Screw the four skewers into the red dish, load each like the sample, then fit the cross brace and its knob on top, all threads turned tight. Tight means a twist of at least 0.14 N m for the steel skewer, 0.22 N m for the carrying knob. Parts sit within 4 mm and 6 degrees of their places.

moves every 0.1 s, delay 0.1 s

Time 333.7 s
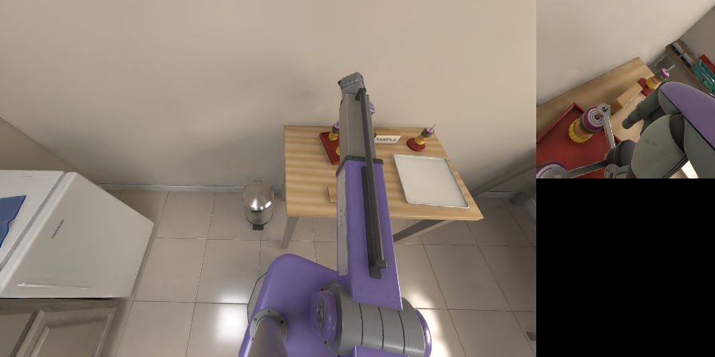C559 R596656425500600500597500525023t515518622i515577623m506536586r492532578l482532570e568606390

R499498458t501501500
R526498467
R537498491t499499500i499486501
R526500524i499494500
R503500540i499499500
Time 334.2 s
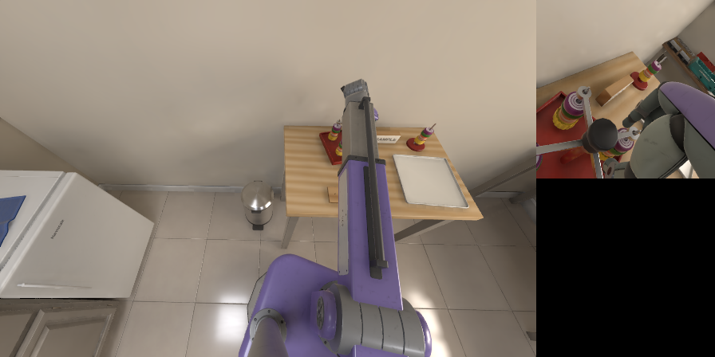C559 R605656419500600500597500525025t512516622i515576623m506536586r492532578l482532570e575607384

R475499529
R463500505t512509500i500501500
R475500474
R499498458t501501500
R526499468t499500500
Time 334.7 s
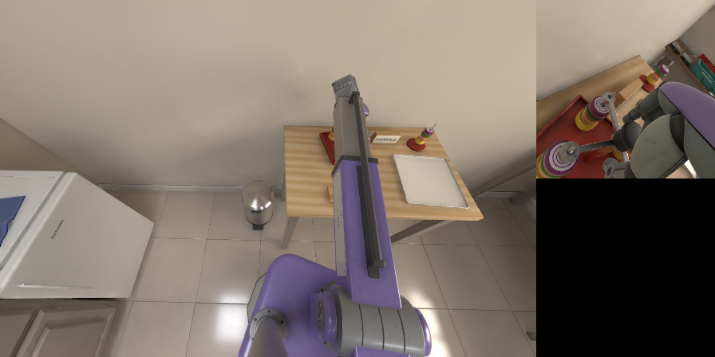C559 R597656417500600500597500525027t516518622i515585623m506536586r492532578l482532570e567607383

R537498492i498486501
R526499524i500495500
R503500540i500499500
R475499529
R463500508t512509500i500501500
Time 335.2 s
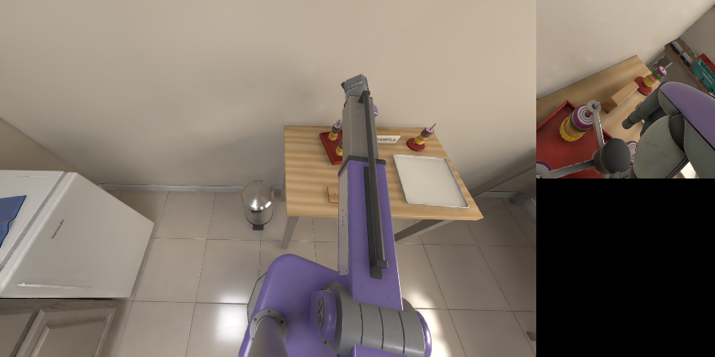C559 R602656427500600500597500525027t511514623i515576623m506536586r492532578l482532570e572606391

R475500484
R495499475t501501500
R506498480
R504498487i498492500
Ri498489500
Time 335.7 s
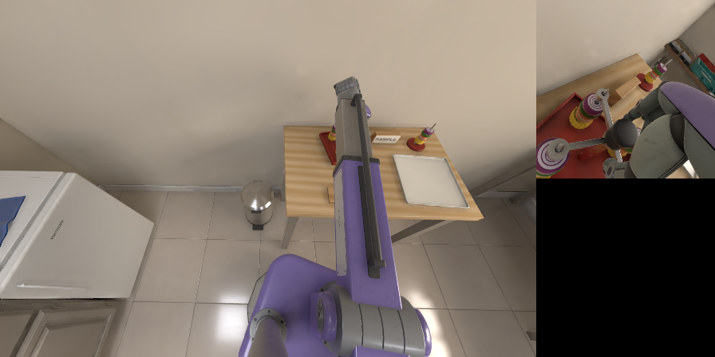C559 R596656420500600500597500525028t515518622i516586623m506536586r492532578l482532570e567607384

Ri498487500
Ri499485499
Ri500484499
R498499497i501483499
R498498488i501481499
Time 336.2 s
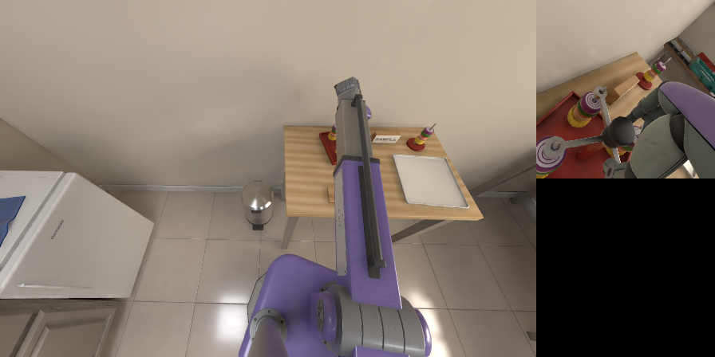C559 R597656419500600500597500525027t515518622i514584622m506536586r492532578l482532570e567607384

R501498481i502480499
R518498487i502479499
R533499504i502483499
R526499527i501494500
R502499539i500509502
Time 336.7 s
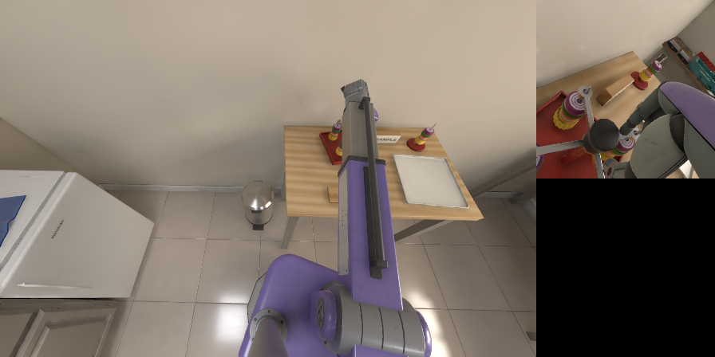C559 R605656420500600500597500525019t511515622i516563621m506536586r492532578l482532570e575607384

R475499528i499513502
R464500505t511510499
R476499473t504505499
R499498457t501501500i500502500
R526498467
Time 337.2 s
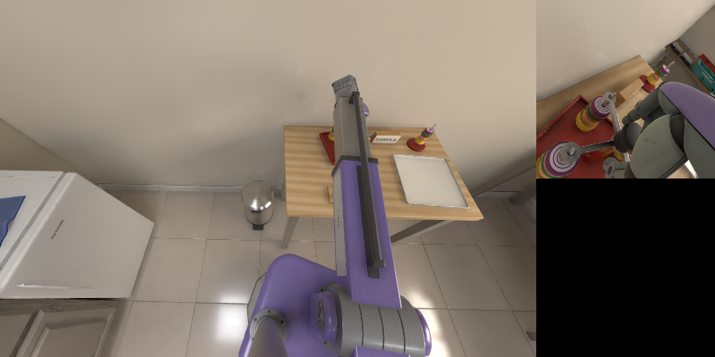C559 R597656417500600500597500525026t516519622i516584623m506536586r492532578l482532570e567607382

R536498491t499499500i498488500
R525499524
R503500540i499499500
R475499529
R462499508t515508501i500501500
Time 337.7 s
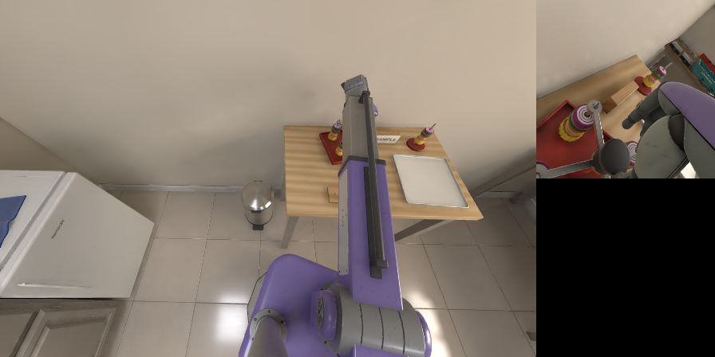C559 R602656426500600500597500525028t508513622i515576623m506536586r492532578l482532570e572607391

R475500486t510507500
R496499476t502502500
R506499480
R505499485t499499500
Rt499499500i494491500
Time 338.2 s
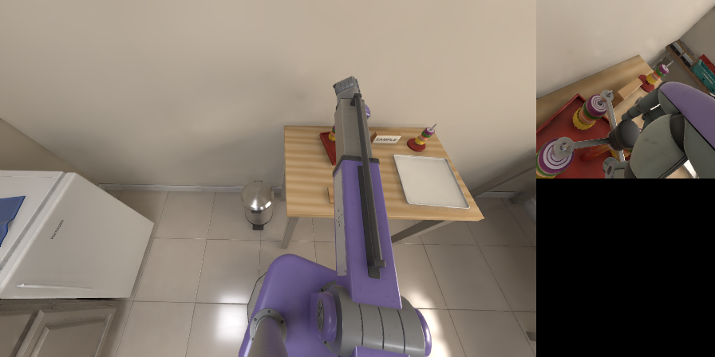C559 R596656420500600501597499526027t516519622i518586623m506536586r492532578l482532570e567607384

R500499495i496488500
Ri497485500
Ri499483500
Ri500482499
R499499490i501481499
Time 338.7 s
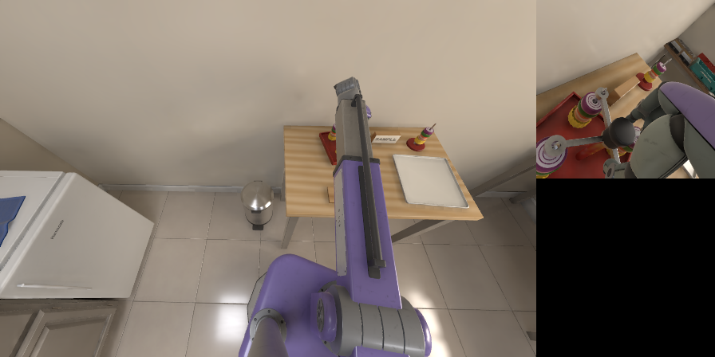C559 R597656420500600500597500525027t515518622i514584623m506536586r492532578l482532570e567607384

R499499480i501481499
R512499482i501480499
R531499496i502481499
R530500521
R511500539i500507501
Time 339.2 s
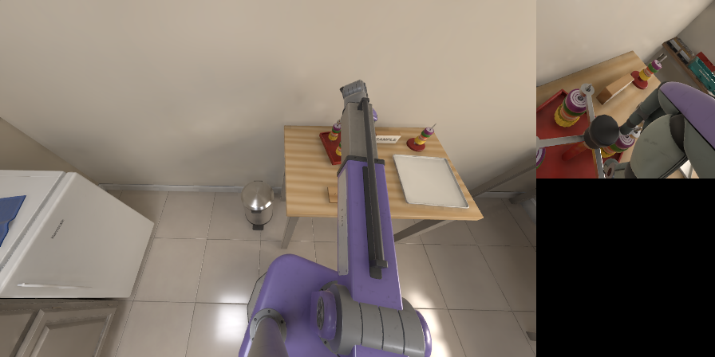C559 R605656420500600500597500525020t509514622i516563622m506536586r492532578l482532570e575607383

R482499534i499512501
R462499514t514506501i499512501
R468500493t519509500
R489499477t505503499i500503500
R505498478t500500499
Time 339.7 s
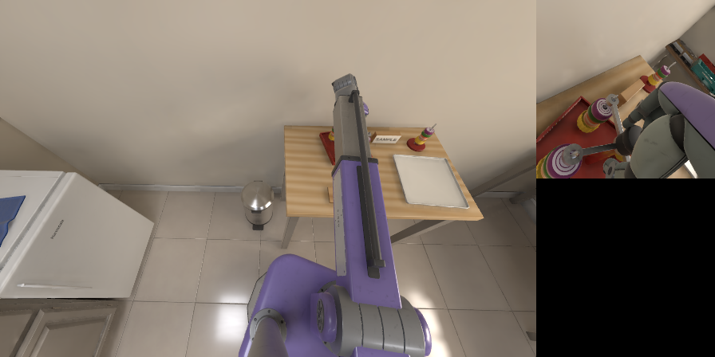C559 R596656422500600501597499526024t517519621i519582623m506536587r492532578l482532570e566607386

Rt499499501
Ri495492500
R500499495t499499500i497489500
Rt499500500i498487500
R502500498i498485500
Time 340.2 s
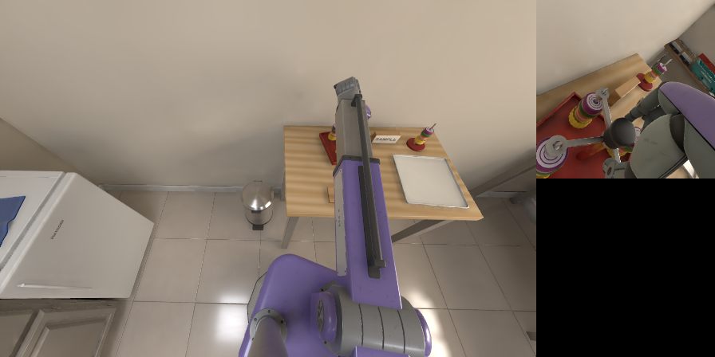C559 R597656420500600500597500525027t515518622i515585623m506536586r492532578l482532570e567607384

R508500500i499483500
R512500502t500498500i500493500
R509500502t500501500i501499500
Rt500501500i501504500
hold
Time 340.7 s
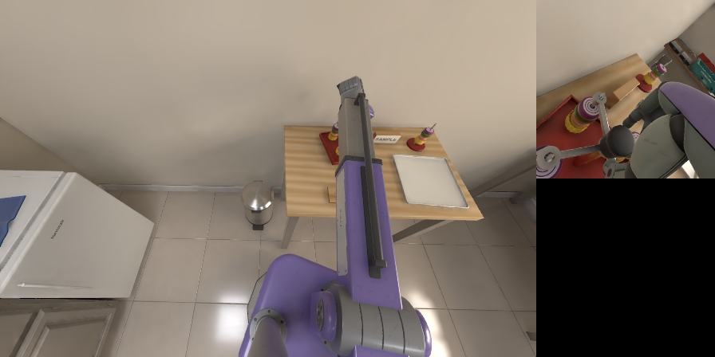C559 R600656422500600500597500525024t515519622i515580623m506536586r492532578l482532570e570607386

Rt500502500i500502500
Rt500504500
Rt500504500
Rt500504500
Rt500504500
hold
